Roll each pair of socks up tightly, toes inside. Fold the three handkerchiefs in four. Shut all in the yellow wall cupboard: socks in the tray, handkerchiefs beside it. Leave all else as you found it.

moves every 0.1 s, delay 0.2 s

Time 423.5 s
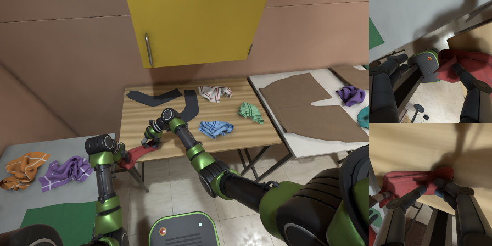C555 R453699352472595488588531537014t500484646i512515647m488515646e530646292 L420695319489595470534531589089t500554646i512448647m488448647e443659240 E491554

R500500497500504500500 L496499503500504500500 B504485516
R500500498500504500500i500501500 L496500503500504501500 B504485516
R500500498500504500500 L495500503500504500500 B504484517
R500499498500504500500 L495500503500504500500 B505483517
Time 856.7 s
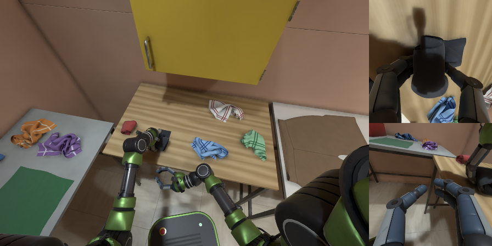C554 R471696318408521534528474592014t500484645i512515647m488515647e565653243 L466694365514595529541468586042t500529645i512471647m488470647e448655247 E491554

Lt500496499i500503499m500504499
Lt500499500i500503500m500503500
Lt500497499m500503499
Lt500494498i500504499m500505499
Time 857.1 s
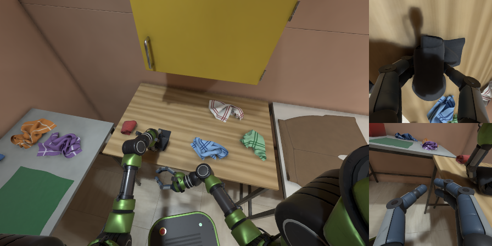C554 R471696318408521534528474592014t500484645i512515647m488515647e565653243 L466694365515594532540465584035t500526645i512474647m488474647e448655246 E491554

Lt500500501i500501500m500501500
Lt500501501
Lt500503502
Lm500499500
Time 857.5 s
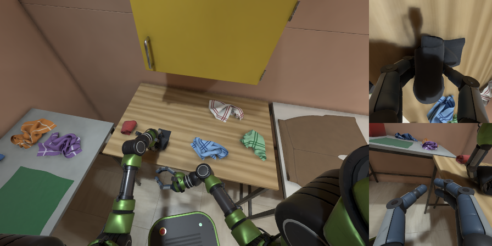C554 R471696318408521534528474592014t500484645i512515647m488515647e565653243 L466694365515594532540465584029t500523645i512477646m488478646e448655246 E491554

Lt500501500
hold
Lt500496499i500501500m500501500
L500500499501500499500t500493498i500504499m500504499
Lt500495500i500505500m500505500
Lt500499500i500501500m500501500
L500499499499500501500t500497500i500502500m500501500
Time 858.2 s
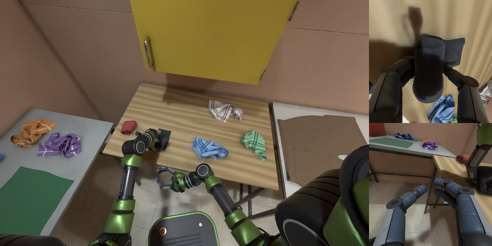C554 R471696318408521534528474592014t500484645i512515647m488515647e565653243 L466694365515593532540464584027t500521645i512478646m488478646e448655246 E491554

L500498499495500503500t500498500i500503500m500502500
L501496500492500505500t500497499i500502500m500502500
L500496500489500506500t500494498i500505499m500505499
L500496500487500506500t500498500i500501500m500501500
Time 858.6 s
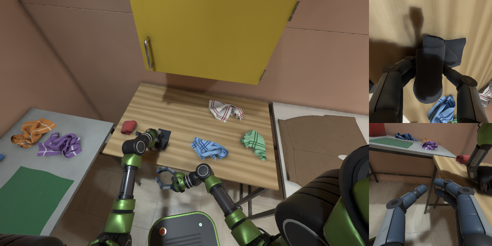C554 R471696318408521534528474592014t500484645i512515647m488515647e565653243 L466694364514594530541467585024t500520646i512480647m488480646e448655246 E491554

L500496499485500507500t500496499i500503499m500502499
L501495499485500507500t500502501i500501500m500500501
L500495499484500508500
L500496499484499508500m500501500
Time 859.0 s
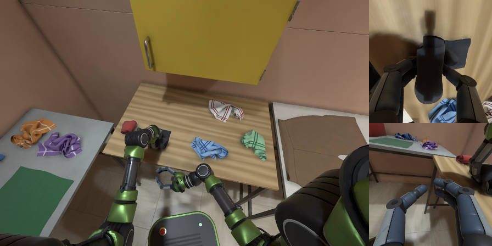C554 R471696318408521534528474592014t500484645i512515647m488515647e565653243 L466693364507598516543483589021t500518645i512481647m488481646e448654253 E491554

L500496499483500508500i500502500m500502500
L500496499483500508500
L500495500482500508500
L500496500482500509500
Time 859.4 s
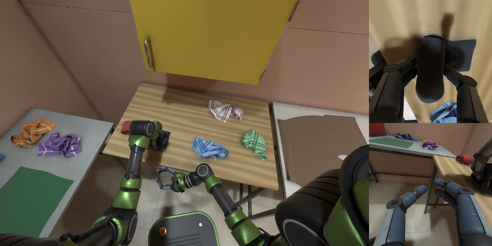C554 R471696318408521534528474592014t500484645i512515647m488515647e565653243 L466692364498600497543503590023t500521646i512481647m488481647e450653263 E491554

L501496500482500509500t500499499
L501497499482500509500i500502499m500501499
L500497500482500509500t500498499
L500498500482500509500m500501499
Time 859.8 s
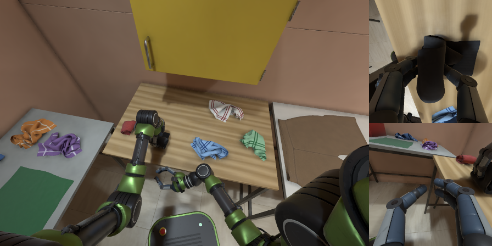C555 R466696310409521535529474592014t500484645i512515647m488515647e559653234 L461691355488597477543526587022t500521646i512481647m488481647e446649267 E491554

L501499500483500508500
L501499500483500508500i500501500
L501500500484500508500
L501500501484501508500t500498500
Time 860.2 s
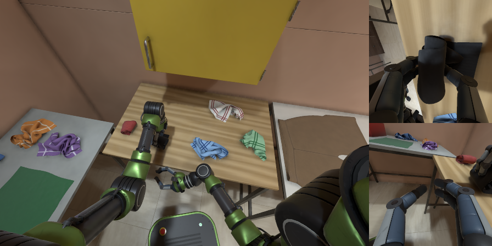C555 R466696310409521535529474592014t500484645i512515647m488515647e559653234 L461690355479588458539547579021t500520645i512482646m488482646e449643279 E491554

L501500501485501508500
L500500500485501508500
L500500500486500507500
L500500500487500507500
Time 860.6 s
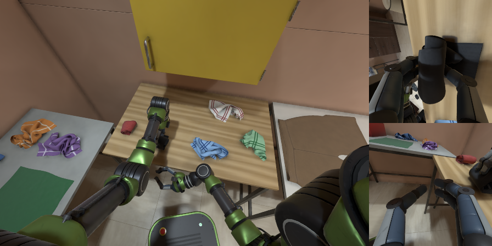C555 R466696310409521535529474592014t500484645i512515647m488515647e559653234 L461690355471577443534564569021t500520645i512482647m488482646e453636289 E491554

L500500500488501506500
L501500500490501505500
L500500499
hold
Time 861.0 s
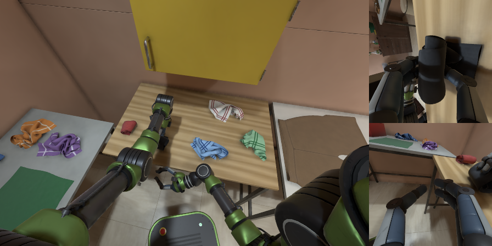C555 R466696310409521535529474592014t500484645i512515647m488515647e559653234 L461690355465564432529576558021t500519645i512482647m488482646e456628298 E491554

hold
hold
hold
Li500501499
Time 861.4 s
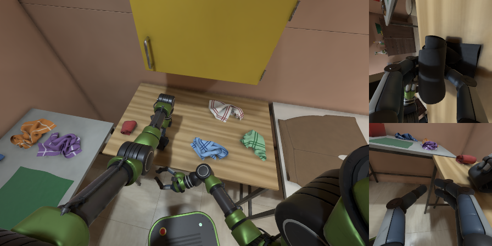C555 R466696310409521535529474592014t500484645i512515647m488515647e559653234 L461690355464561430528579555021t500519645i512482647m488482646e457624302 E491554

L499496500500501500500
L498491500500504500500
L497487500500507500500m500500501
L496485500500509500500
L496487501500510500500i500501500
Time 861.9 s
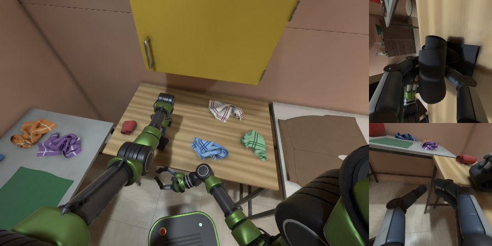C555 R466696310409521535529474592014t500484645i512515647m488515647e559653234 L460689355462561431529579554021t500519646i512482646m488482646e457624302 E491554

L496490502500511500500t500499500
L496493503500513500500m500501499
L496495503500514500500i500501500
L497496504500515500500
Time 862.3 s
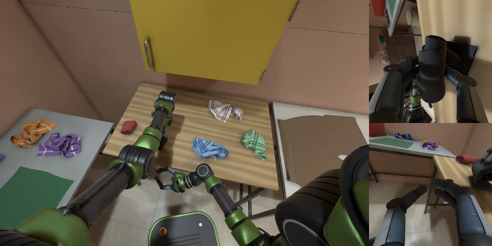C555 R466696310409521535529474592014t500484645i512515647m488515647e559653234 L459685356455562436535579550021t500520646i512481646m488481647e457626300 E491554

L497497504500516500500
L497497504500516500500i500501500
L497498505500517500500
L497498505500517500500
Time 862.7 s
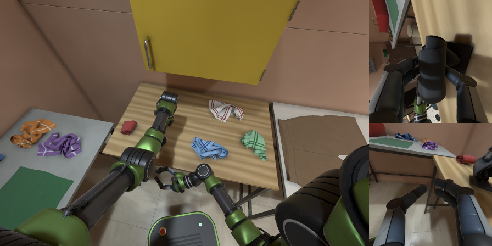C555 R466696310409521535529474592014t500484645i512515647m488515647e559653234 L458684358444562444544579544021t500520646i512481647m488481647e458627298 E491554

L497498506500517500500t500499499
L497498505500517500500
L497498506500517500500
L496498506500518500500
